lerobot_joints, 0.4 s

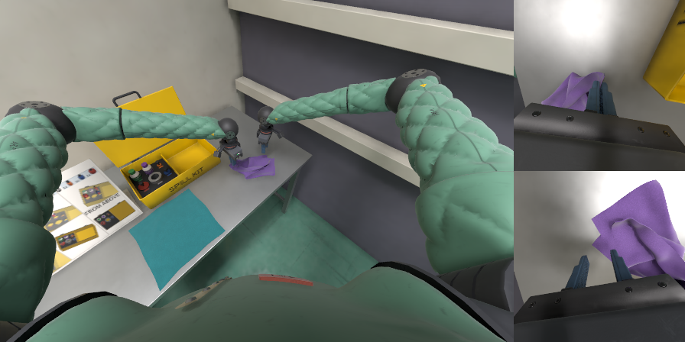R joints 87 30 -115 89 -92 63 -7, 822 -114 69, 0 1 -100, -92 40 1, 40. L joints 83 33 -107 105 -102 71 -157, 709 60 97, 0 0 -100, 78 62 0, 2. Torso joints 802. Base. Head -5 52. Camera 142 -7 753, 61 -6 -79, -9 -100 0
{"right_j1.pos": 87.0, "right_j2.pos": 29.9, "right_j3.pos": -115.0, "right_j4.pos": 88.6, "right_j5.pos": -92.2, "right_j6.pos": 62.7, "right_j7.pos": -6.7, "right_grip.pos": 36, "left_j1.pos": 82.6, "left_j2.pos": 32.8, "left_j3.pos": -107.0, "left_j4.pos": 104.7, "left_j5.pos": -102.3, "left_j6.pos": 71.4, "left_j7.pos": -156.7, "left_grip.pos": 2, "t1.pos": 801.6, "forward.pos": 0.0, "left.pos": 0.0, "turn_left.pos": 0.0, "pan.pos": -5.2, "tilt.pos": 51.8}

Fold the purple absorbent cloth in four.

{"right_j1.pos": 86.9, "right_j2.pos": 29.7, "right_j3.pos": -115.9, "right_j4.pos": 88.1, "right_j5.pos": -92.0, "right_j6.pos": 61.7, "right_j7.pos": 10.2, "right_grip.pos": 39, "left_j1.pos": 82.7, "left_j2.pos": 32.8, "left_j3.pos": -106.9, "left_j4.pos": 104.8, "left_j5.pos": -102.2, "left_j6.pos": 71.5, "left_j7.pos": -156.8, "left_grip.pos": 0, "t1.pos": 799.2, "forward.pos": 0.0, "left.pos": 0.0, "turn_left.pos": 0.0, "pan.pos": -5.2, "tilt.pos": 51.8}
